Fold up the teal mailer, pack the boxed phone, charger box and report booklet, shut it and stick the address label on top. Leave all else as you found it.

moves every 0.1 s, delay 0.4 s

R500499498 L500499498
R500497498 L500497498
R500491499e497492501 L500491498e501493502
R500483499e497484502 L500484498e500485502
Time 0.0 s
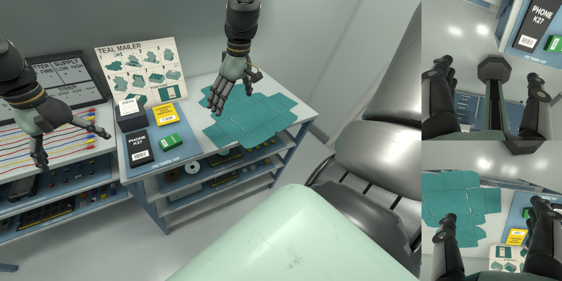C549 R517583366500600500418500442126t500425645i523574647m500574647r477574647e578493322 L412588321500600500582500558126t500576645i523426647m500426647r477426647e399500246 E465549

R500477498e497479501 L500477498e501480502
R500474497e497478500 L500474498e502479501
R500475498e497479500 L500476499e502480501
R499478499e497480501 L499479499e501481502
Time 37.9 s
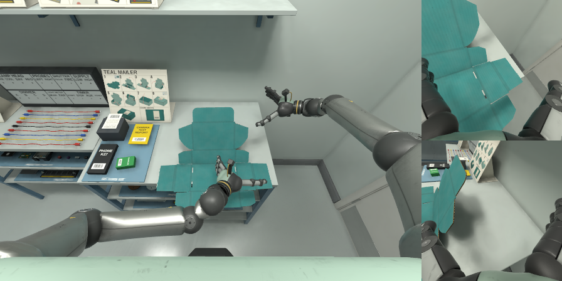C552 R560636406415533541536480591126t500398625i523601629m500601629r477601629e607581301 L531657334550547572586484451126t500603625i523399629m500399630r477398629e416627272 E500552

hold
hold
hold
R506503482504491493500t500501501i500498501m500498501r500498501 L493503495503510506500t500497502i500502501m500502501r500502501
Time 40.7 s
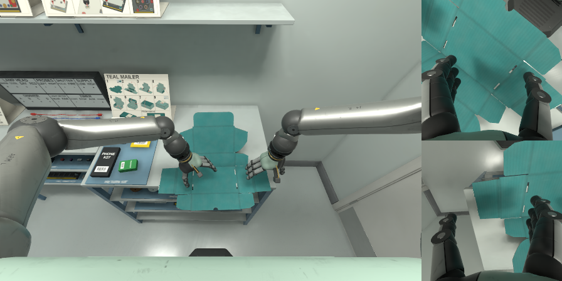C552 R559668334500600506400500498126t500425645i523574646m500574646r477574646e612552304 L488674337530595496417524450121t500570647i523431647m500431648r477432647e403576309 E500552

R479523459509500501500 L495513515504517510500
R477525468510500500500 L498527515503510506500
R476527474510500500500 L500538514501504503500
R479529481510500501500e486535494 L500535510
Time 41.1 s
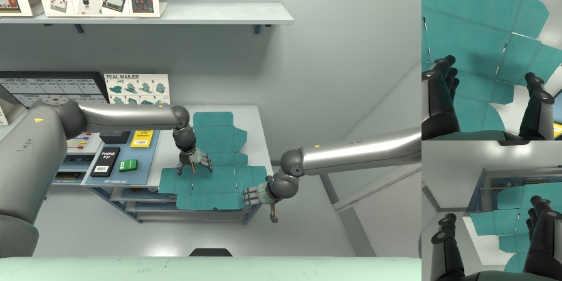C552 R553677309500598520400500498126t500424645i523574646m500574646r477574646e616564299 L483673344508600497402507484124t500572645i523430647m500430647r477430646e415568317 E500552

R486528488509500501500e487523497 L501523505
R493522492507500500500 L501515501
R497513498505500500500 L500511499
R498506500 L499510499
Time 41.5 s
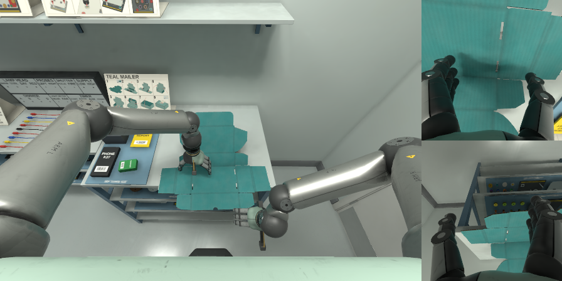C552 R543689296499594533400500498126t500424645i523574646m500574646r477574646e610582299 L483686350500600499400499498124t500572645i523430647m500430647r477430646e428572318 E500552

L499510499
L499507499
L499506499500500501500
L499506499r500500501
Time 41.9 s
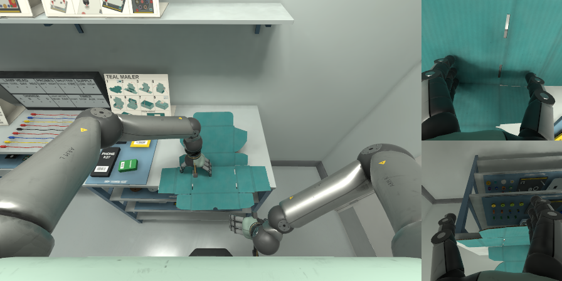C552 R540698294500591542400500498126t500424645i523574646m500574646r477574646e603589300 L483693352500600500400500497124t500572645i523430647m500430647r477430646e432577318 E500552

hold
R500499500501500500500
hold
R498503500501500500500 L499506498
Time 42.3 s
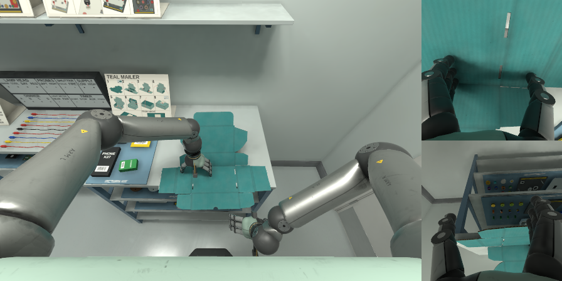C552 R540698295499591542400500498126t500424645i523574646m500574646r477574646e602589302 L483693353501600500400501498125t500573645i523429646m500429646r477430646e432579318 E500552

R496510500503501500500 L499506498500501502500
R495514499504502500500 L500506497499502502500t500499501m500500501
R494515499505502500500 L500506497499502502500i500500501
R494512503504502500500 L500506496499502502500
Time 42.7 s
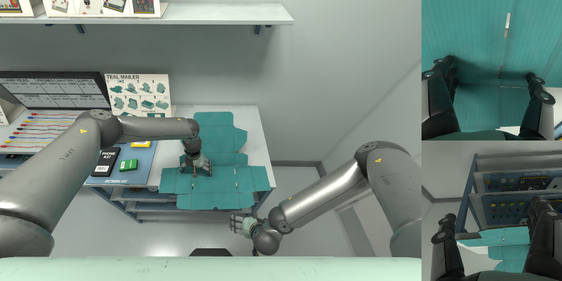C552 R540698295499590543400500498126t500424645i523574646m500574646r477574646e602589302 L483693353501600501400501498125t500573645i523429646m500430646r477429647e432578318 E500552

R496506511503501500500 L500506496499502502500
R499496516501500500500
R499485517498500500500 Li500501500m500501500
R498479513494500501500 L500506496500502502500
